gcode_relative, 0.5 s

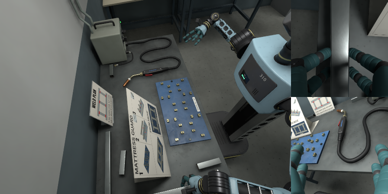R 247 -509 961, 84 37 -40, 19 -88 -43, 112, tips 19 -66 131, 19 66 131, -19 66 131, -19 -66 131. L 524 392 869, 34 2 -94, 5 -100 0, 23, tips 19 20 130, 19 -19 130, -19 -19 130, -19 20 130. Base. Camera 641 375 1668, 0 -54 -84, -99 14 -9

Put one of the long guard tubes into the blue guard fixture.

T2 G91 G1 X0.5 Y-0.5 Z107.4 A0.0 B0.0 C0.0 S8.1
